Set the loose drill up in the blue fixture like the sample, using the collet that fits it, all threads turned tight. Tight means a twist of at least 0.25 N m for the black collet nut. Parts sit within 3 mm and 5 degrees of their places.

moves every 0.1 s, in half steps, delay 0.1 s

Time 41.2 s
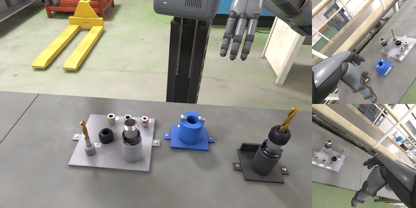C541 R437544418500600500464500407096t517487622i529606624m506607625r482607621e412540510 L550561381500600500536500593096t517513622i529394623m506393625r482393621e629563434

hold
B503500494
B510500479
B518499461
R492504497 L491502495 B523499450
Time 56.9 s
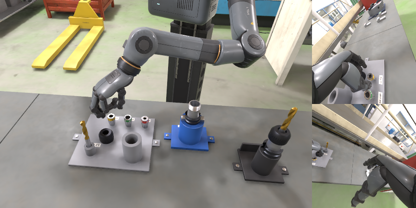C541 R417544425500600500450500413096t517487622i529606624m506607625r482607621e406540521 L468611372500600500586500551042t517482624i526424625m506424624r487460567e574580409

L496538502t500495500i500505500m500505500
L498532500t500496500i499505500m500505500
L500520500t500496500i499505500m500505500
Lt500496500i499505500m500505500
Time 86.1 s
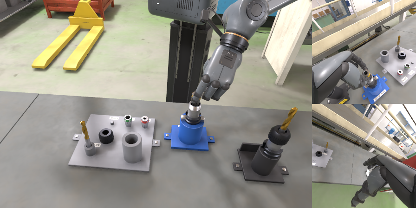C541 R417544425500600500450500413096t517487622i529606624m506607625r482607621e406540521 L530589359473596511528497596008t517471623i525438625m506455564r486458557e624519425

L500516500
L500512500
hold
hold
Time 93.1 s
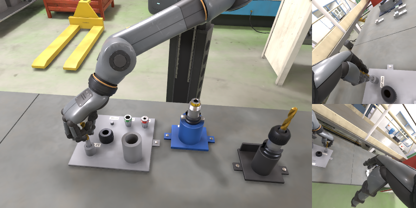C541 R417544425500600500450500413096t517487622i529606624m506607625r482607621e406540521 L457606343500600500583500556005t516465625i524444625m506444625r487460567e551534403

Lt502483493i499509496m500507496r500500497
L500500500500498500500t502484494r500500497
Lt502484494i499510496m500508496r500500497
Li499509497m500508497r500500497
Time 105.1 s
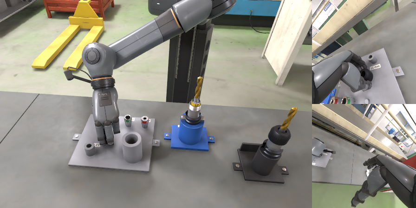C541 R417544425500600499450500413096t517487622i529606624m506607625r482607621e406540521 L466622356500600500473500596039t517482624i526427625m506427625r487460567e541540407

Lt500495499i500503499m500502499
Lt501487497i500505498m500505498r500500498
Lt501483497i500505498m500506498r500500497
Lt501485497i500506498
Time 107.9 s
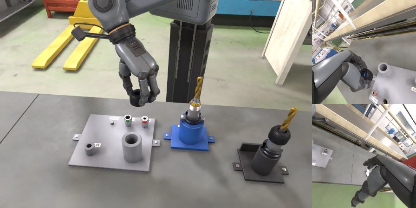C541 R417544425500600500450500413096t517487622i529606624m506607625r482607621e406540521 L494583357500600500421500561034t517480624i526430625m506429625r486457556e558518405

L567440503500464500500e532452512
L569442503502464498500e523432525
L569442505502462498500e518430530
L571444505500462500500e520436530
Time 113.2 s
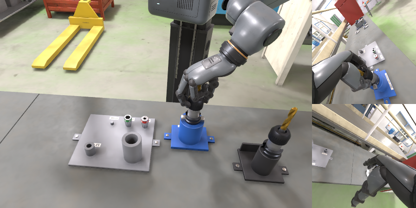C541 R417544425500600499450500413096t517487622i529606624m506607625r482607621e406540521 L529591359500600499600500507034t518479624i526429625m506429625r486457556e616518418

L502500500500610500500
L502500500500612500500
L502500500500612500500e405528452
L502500500500612498500
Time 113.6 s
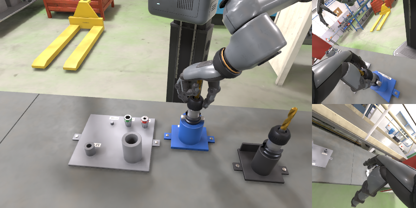C541 R417544425500600499450500413096t517487622i529606624m506607625r482607621e406540521 L529591359499600499574500433034t518480624i526429625m506429625r486457556e602526408

L502500500500610498500e401516470
L502500500500610498500
L502500500500610498500e422508488
L502500500500610498500
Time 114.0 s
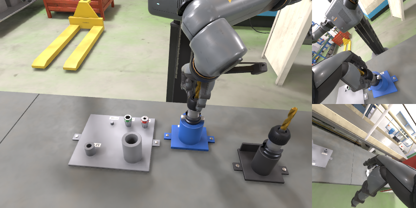C541 R417544425500600500450500413096t517487622i529606624m506607625r482607621e406540521 L529591359499600500490500400034t518480624i526429625m506429625r486457556e579530401

L500500500498610498500e458486499
L500500500498604498500e474472503
L500500500500564498500t500481495i499511497
L500500500500524500500
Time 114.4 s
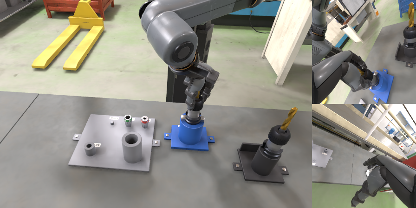C541 R417544425500600500450500413096t517487622i529606624m506607625r482607621e406540521 L529591359500600500431500428034t518480624i526429625m506430625r486457556e573527401

hold
hold
hold
hold
hold
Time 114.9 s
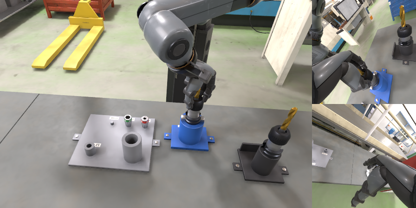C541 R417544425500600500450500413096t517487622i529606624m506607625r482607621e406540521 L529591359500600500428500431034t517480623i526430625m506430625r486457556e573527401

L498502500
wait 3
Lt500490498i500505499m500505498
L498502502500496500500t500501500i500501500m500501500
L498502502500490500500i500499500m500499500
L498502500500478500500t500501500i500498500m500498500
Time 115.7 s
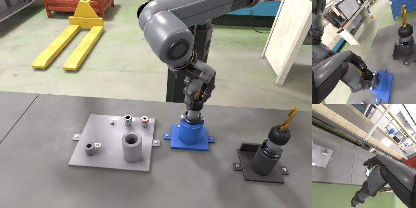C541 R418544425500600500450500413096t517487622i529606624m506607625r482607621e406540521 L529591359500600500430500429036t517482623i526429625m506429625r486457556e573527401

L500500500500442500500t500501500i500498500m500498500
L500500500500404500500t500502500i500498500m500497500e514502500
L502500500500384500500t500503500i500497500m500497500
L504498499500380502500t500501500e561488506
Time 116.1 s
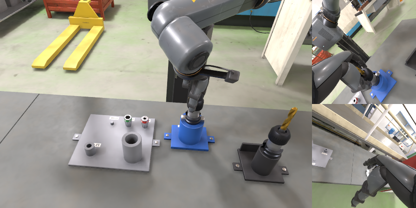C541 R417544425500600500450500413096t517487622i529606624m506607625r482607621e406540521 L528591359500600499474500404041t517484623i526426625m506426625r486457556e574528401

L506498501500380502500i500498500m500498500r500501502
L504496501500382502500t500499500r500502506
L500498502500382502500t500499500r500503507e601472533
L498498502500382502500r500502506
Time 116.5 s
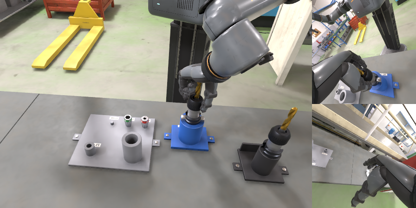C541 R418544425500600500450500413096t517487622i529606624m506607625r482607621e406540521 L529591359501600499567499426044t517484623i526424625m506423625r487459561e595524405

L500498502500382502500r500500505
L500500502500384502500e586470555
L500498502500400502500
L500498502498418502500r500500501e544476541
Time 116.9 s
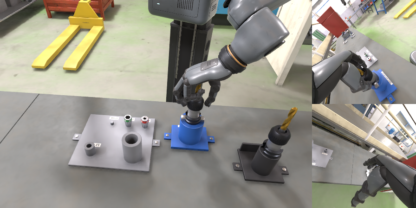C541 R418544425500600500450500413096t517487622i529606624m506607625r482607621e406540521 L529591359501600500600499491044t517484623i526424625m506423625r487460566e609519413

L500500500498428500500
L498500500498432500500
L498500500498432502500
L498500502498434502500e514494514
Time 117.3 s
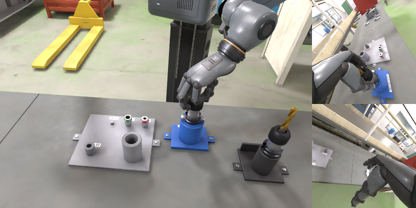C541 R417544425500600500450500413096t517487622i529606624m506607625r482607621e406540521 L529591359501600500590499544044t517484623i526424625m506423625r487460567e617515421

L498500502500432502500
L498498500500426502500
L500500498498420500500
L498498498498412500500e467490478
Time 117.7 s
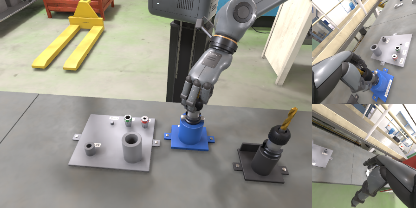C541 R418544425500600500450500413096t517487622i529606624m506607625r482607621e406540521 L529591360500600501555499583044t517484623i526424625m506423625r487460567e618515422

L498500498500398502500
L498498498500386502500
L500500498500382500500e403476454
L500500500500380500500
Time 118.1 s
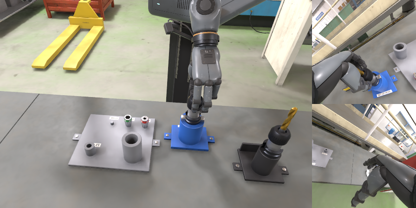C541 R418544425500600500450500413096t517487622i529606624m506607625r482607621e406540521 L528591359499600500481500598044t517484623i526424625m506423625r487460567e608512415

L498500500500380500500e386488464
L500502500502382498500
L500498502504380499500
L499500504504398499500e425514484
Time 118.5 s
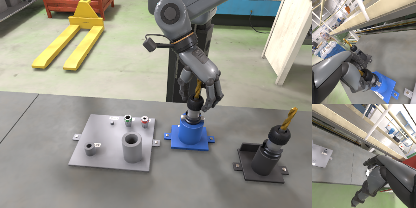C541 R417544425500600500450500413096t517487622i529606624m506607625r482607621e406540521 L529591359500600499412500547044t517484623i526424625m506423625r487460567e586510408

L498500502502446500500
L498500502502484500500
hold
L500500502500500500500
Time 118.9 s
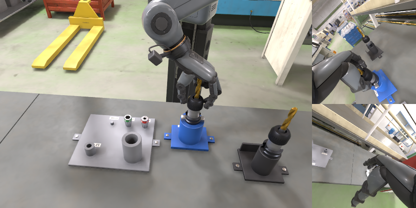C541 R417544425500600500450500413096t517487622i529606624m506607625r482607621e406540521 L528591359500600500401500514044t517484623i526424625m506423625r487460567e576512405

hold
L500500500
Lt500496500i500505500m500505500
Lt500490500m500510500
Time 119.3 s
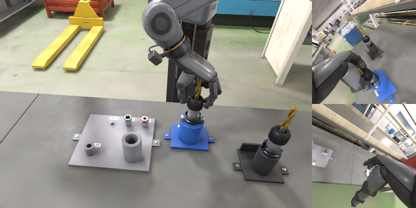C541 R417544425500600500450500413096t517487622i529606624m506607625r482607621e406540521 L528591359500600500401500514043t517483623i526424625m506423625r487460567e576512405

L502498500500502500500t500490500i499506500m500505500
Lt500499500i500502500m500501500
L500500500500510500500t501492498i500505499m500504498r500500499
L500500500500532500500t501484496i499509498m500508497r500500497
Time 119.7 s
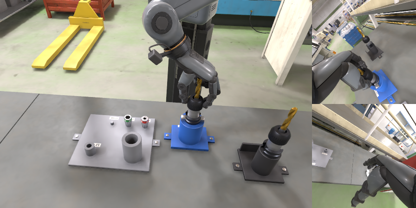C541 R417544425500600500450500413096t517487622i529606624m506607625r482607621e406540521 L529591359500600500401500515037t517480624i526427625m506428625r487460567e576512405

L500498500500558500500t501480495i499510497m500509496
L500498500500586500500m500509497r500500497e561486516
L500498500500606500500t501480496i499511498m500510497r500500497
L500498500498614500500r500500497
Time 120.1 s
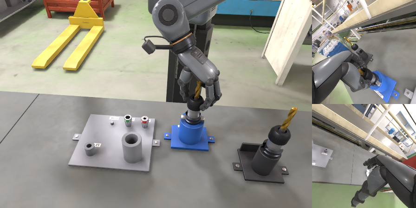C541 R417544425500600500450500413096t517487622i529606624m506607625r482607621e406540521 L528591359500600500428500570034t516479623i526428624m506429624r487460563e589510408

L500498500498614502500t502480495r500500497e603506535
L500498500500614500500
L500498500500614500500r500499497
L500498502500616500500
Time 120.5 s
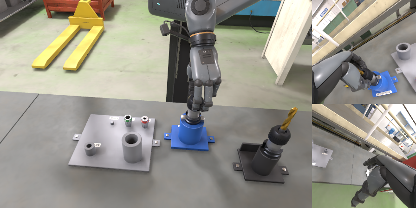C541 R418544425500600500450500413096t517487622i529606624m506607625r482607621e406540521 L528591359500600501505499600034t516479623i526429625m506429625r487459559e610513416

L500498502500608500500e559512539
L502498500500588502500r500499499
L500498500500574502500
L500498500500568500500
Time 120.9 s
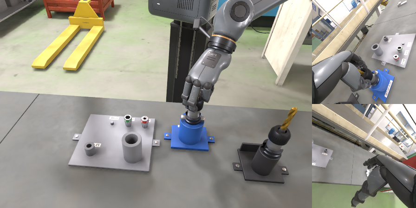C541 R418544425500600500450500413096t517487622i529606624m506607625r482607621e406540521 L528591359500600500563500577034t517478623i526428625m506428625r487458557e618515422

L502498500500566500500
L502500500500566500500e491506489
L500500502500566500500e489520481
L500498502500572498500e484530474
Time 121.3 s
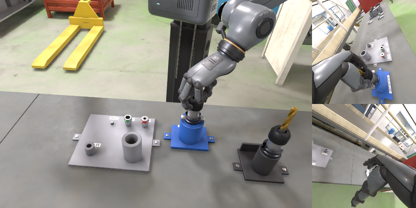C541 R417544425500600499450500413096t517487622i529606624m506607625r482607621e406540521 L529591359500600500592500538034t517479623i526428625m506429625r487458557e618515421

L500498502500582498500e473538463
L500498502502590500500
L500498502502602500500
L500498502500612500500
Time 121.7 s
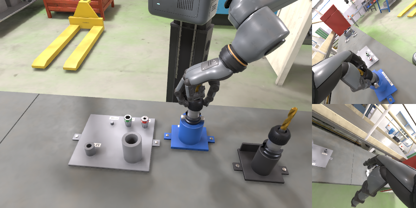C541 R417544425500600500450500413096t517487622i529606624m506607625r482607621e406540521 L529591359500600500597500477034t517479623i526428625m506428625r487458557e612522414

L500498502500616500500
L500498502500616500500e400528457
L502500502500616500500
L502498502498614498500e404508478
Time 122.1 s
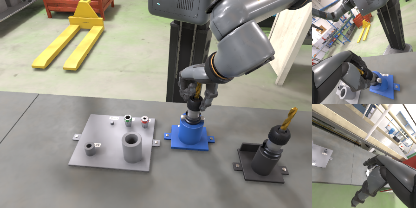C541 R417544425500600500450500413096t517487622i529606624m506607625r482607621e406540521 L529591359499600500547501412034t517479623i526429625m506429625r487458557e594529404

L500498502498616496500
L500500500498616496500e433500497
L500498500498614498500e452484500
L500498500498610498500e470472504
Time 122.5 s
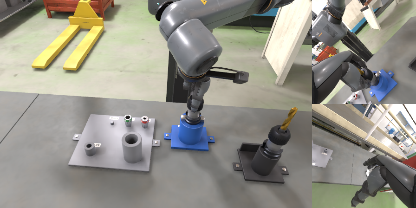C541 R417544425500600500450500413096t517487622i529606624m506607625r482607621e406540521 L529591359499600501464500407034t517479623i526429625m506429625r487458557e576531400

L500498500498574498500
hold
hold
hold
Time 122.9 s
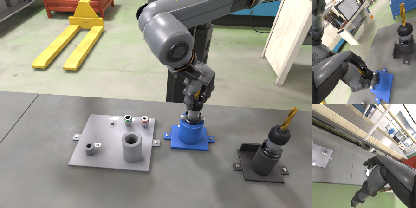C541 R417544425500600500450500413096t517487622i529606624m506607625r482607621e406540521 L529591359499600501428500430034t517479623i526429625m506429625r487458557e572528401

Lt501483497i499509498m500507498r500499499
L502498502498498498500t500494499i500503499m500503499
L502498502498492498500t500501500i500499500m500499500r500501500
L500498500500478500500t500501500r500501501
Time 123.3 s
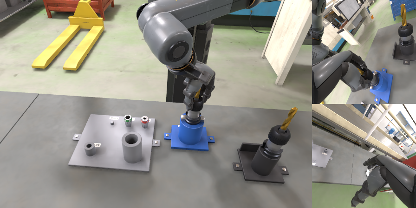C541 R417544425500600500450500413096t517487622i529606624m506607625r482607621e406540521 L529591359500600500429500429035t517481624i526429625m506429625r486457556e572528401

L502500500500440500500t500501500i500498500m500498500e502500502
L502500502500402500500t500502500i500498500m500498500
L502500500500384500500t501503500i500496500m500496500
L502500500500382500500m500497500e561494506
